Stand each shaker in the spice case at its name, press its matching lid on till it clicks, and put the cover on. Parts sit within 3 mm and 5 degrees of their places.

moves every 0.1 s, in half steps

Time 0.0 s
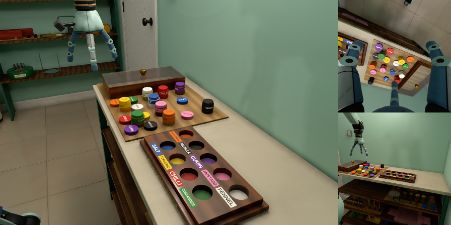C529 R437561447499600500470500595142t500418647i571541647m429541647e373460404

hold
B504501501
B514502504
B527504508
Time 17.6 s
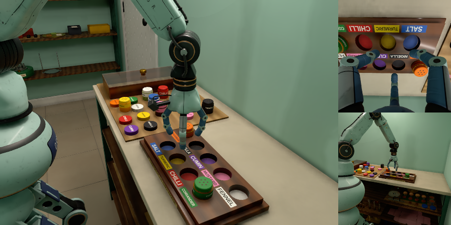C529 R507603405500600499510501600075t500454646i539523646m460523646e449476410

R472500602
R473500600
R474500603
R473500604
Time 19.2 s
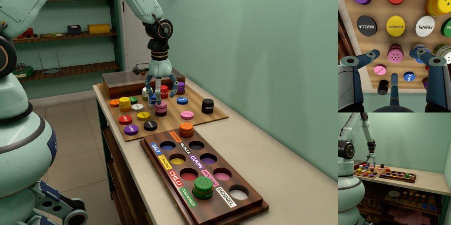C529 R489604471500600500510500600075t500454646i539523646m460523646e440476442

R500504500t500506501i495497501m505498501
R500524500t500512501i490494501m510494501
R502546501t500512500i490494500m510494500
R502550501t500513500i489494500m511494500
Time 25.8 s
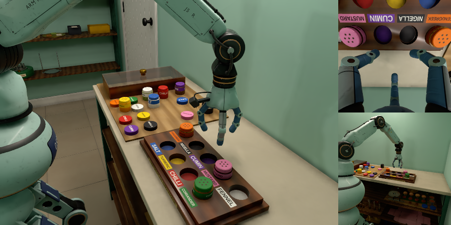C529 R534603410500600500510500600076t500454647i540523647m460523647e462492411

R503500605
R505500602
R503500601
R502500603
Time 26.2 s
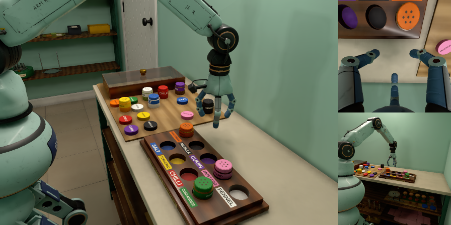C529 R535603433500600500510500600076t500454647i540523647m460523647e462493422

R503500605
R504500604
R503500605
R502502603
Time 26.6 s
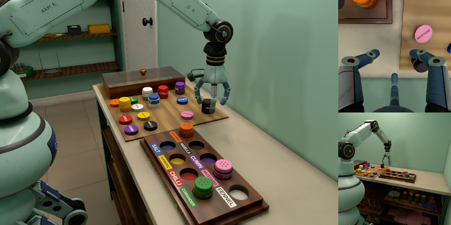C529 R536603456500600499510501600076t500454647i540523647m460523647e463498433

R503502601
R503502601
R502504580
R500506555
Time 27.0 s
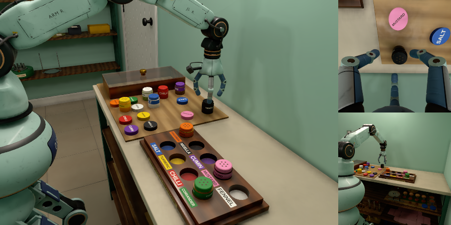C529 R536603475500600499510501600076t500454647i540523647m460523647e463506443

R501504527
R500502509
hold
hold
R503524499500502500500t500506500i495497500m505497500
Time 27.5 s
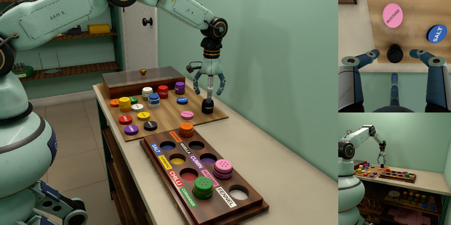C529 R536604478500600500510500600076t500454647i540523647m460523647e463508445

R503550499t500512500i490494500m510494500
R502552501t500512500i490494500m511494500
R500538500t500513500i489494500m511494500
R498524499t500506500i495497500m505497500
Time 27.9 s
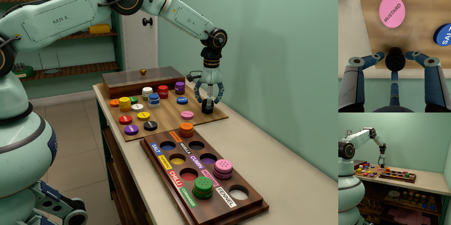C529 R537614478500600500511500599051t500467647i529517647m471517647e465513446

Rt500507498i491495497m509495497
R500502500t500513495i483490493m517490493
Rt500521491i474485487m526485487
Rt500521491i474485486m526485486
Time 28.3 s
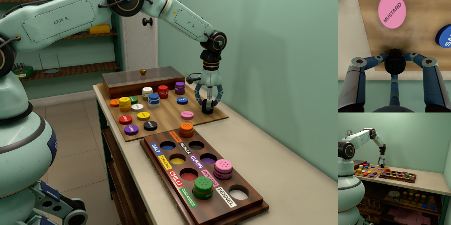C529 R537615477500600500511500599041t500473646i525515646m475514646e465514446

hold
R500496500
R501480498i474486487m525486487
R499460493
R493440472
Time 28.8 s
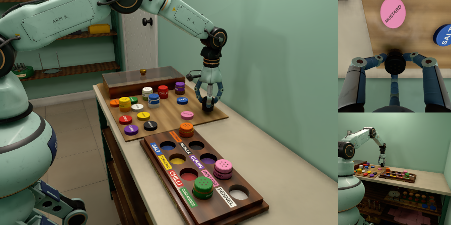C529 R537610477500600500511500599041t500473646i525515646m475514646e465511445

R486430449
R480440426
R476460411
R475476402
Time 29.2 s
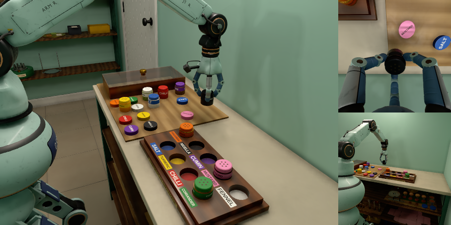C529 R532598462500600500511500599041t500473646i525515646m475514646e460495437

R474488399
R473494399
R474498399
R474500399
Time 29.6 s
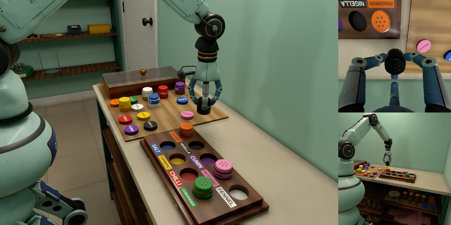C529 R527596442500600500511500599041t500473646i525515646m475514646e456485426

R473500399
R473500399
R474502401
R479504422
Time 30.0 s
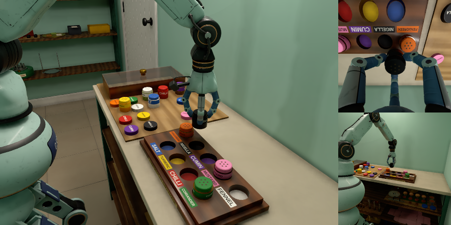C529 R521597418500600500511499599041t500473646i525515646m475514646e453480416

R485504447
R493504472
hold
hold
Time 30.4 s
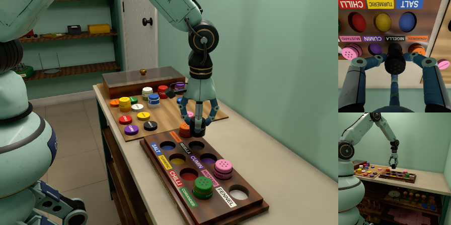C529 R519597410500600500511500599041t500473646i525515646m475514646e452479413

hold
R500522500
R500544500
R500548500
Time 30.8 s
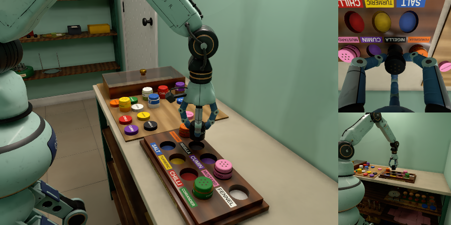C529 R519602410500600500511500599041t500473646i525515646m475514646e454481413

R499540502
R499528502
R500520500
R500518500
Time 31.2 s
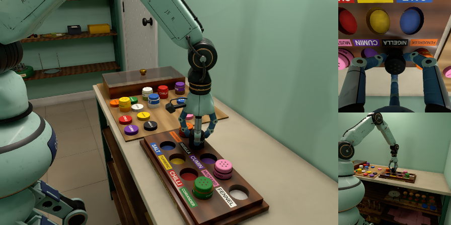C529 R519609410500600500511500599041t500473646i525515646m475514646e457485413

R500520500
R500516500
R500512500
hold
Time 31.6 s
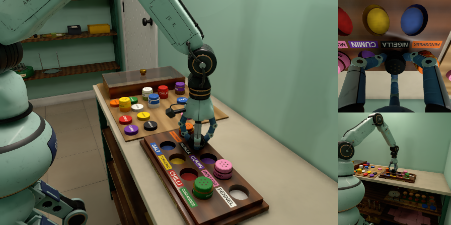C529 R519613410500600500511500599041t500473646i525515646m475514646e459487413

hold
Rt500515494i480489491m520489491
R500500500500498500500t500505499i493496498m507496498
Rt500499500i501500500m499500500
R500498500500500500500t500497500i503501500m498501500
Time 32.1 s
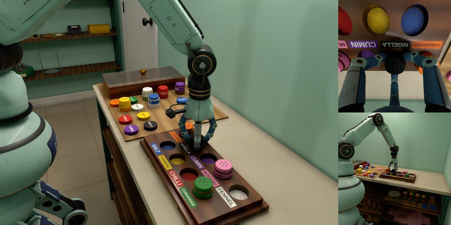C529 R519613410500600500510500600043t500472646i526515646m474515646e459487413

R500492500t500495500i504502500m496502500
R500482500t500483500i514508500m486508500
R498460504i512507500m488508500
R493444514m491506500
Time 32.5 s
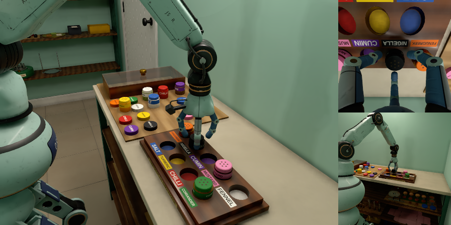C529 R519608411500600500510500599069t500457646i537521646m463521646e457484413

R478460547t500497500i503502500m497502500
R463484578
R456496592
R455498596
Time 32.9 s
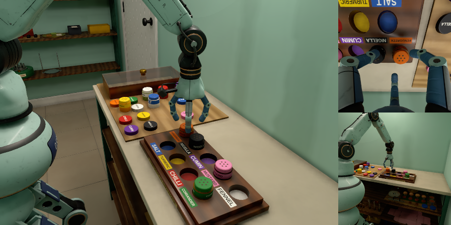C529 R512602425500600500510500599076t500454646i540523646m460523646e450478420

R455500596
R457500597
R457500597
R455500596
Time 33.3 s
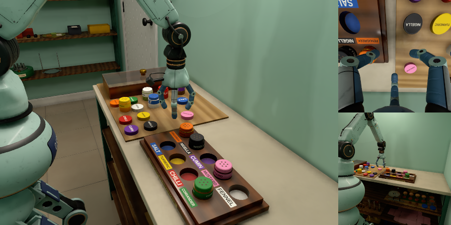C529 R502602446500600499510501599076t500454646i540523646m460523646e445476430

R456500594
R455500596
R456500594502500501500
R456502594
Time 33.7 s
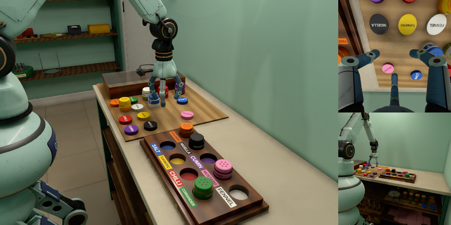C529 R492602467500600499510501599076t500454646i540523646m460523646e441475439

R456502594
R456502592502500501500
R466504572
R476506551
